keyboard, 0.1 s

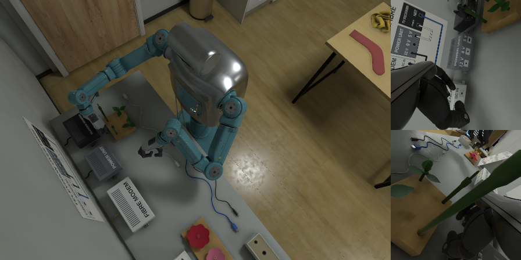R -408 1319 532, 0 100 -1, 61 0 -79, 16, tips 17 25 106, 17 69 108, 6 44 74. L -136 1230 353, 2 91 -42, 100 1 7, 16, tips 17 -25 106, 17 -69 107, 6 -44 74. Base. Camera 2182, 5 93 38, 100 -6 0

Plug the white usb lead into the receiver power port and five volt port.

R> f11
